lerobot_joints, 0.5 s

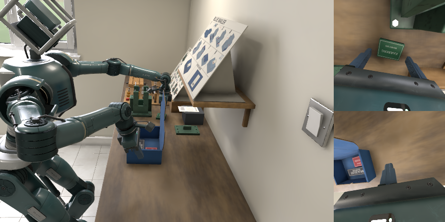R joints 110 71 -112 128 -100 64 -112, 423 -244 935, 36 17 -92, -10 -97 -21, 0. L joints 84 38 -94 49 -88 81 -4, 597 364 837, -1 -1 -100, 26 96 -1, 95. Torso joints 349. Base. Camera 360 -1093 1487, 16 90 -40, 99 -15 7
{"right_j1.pos": 110.1, "right_j2.pos": 70.7, "right_j3.pos": -111.9, "right_j4.pos": 128.1, "right_j5.pos": -99.5, "right_j6.pos": 64.1, "right_j7.pos": -112.4, "right_grip.pos": 0, "left_j1.pos": 83.5, "left_j2.pos": 38.1, "left_j3.pos": -94.0, "left_j4.pos": 49.4, "left_j5.pos": -88.3, "left_j6.pos": 81.1, "left_j7.pos": -4.0, "left_grip.pos": 87, "t1.pos": 349.1, "forward.pos": 0.0, "left.pos": 0.0, "turn_left.pos": 0.0}

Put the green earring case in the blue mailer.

{"right_j1.pos": 110.1, "right_j2.pos": 70.7, "right_j3.pos": -111.9, "right_j4.pos": 128.1, "right_j5.pos": -99.5, "right_j6.pos": 64.1, "right_j7.pos": -112.4, "right_grip.pos": 0, "left_j1.pos": 81.3, "left_j2.pos": 37.2, "left_j3.pos": -94.0, "left_j4.pos": 47.6, "left_j5.pos": -88.5, "left_j6.pos": 78.6, "left_j7.pos": -5.2, "left_grip.pos": 73, "t1.pos": 349.1, "forward.pos": -0.1, "left.pos": 0.0, "turn_left.pos": 0.0}
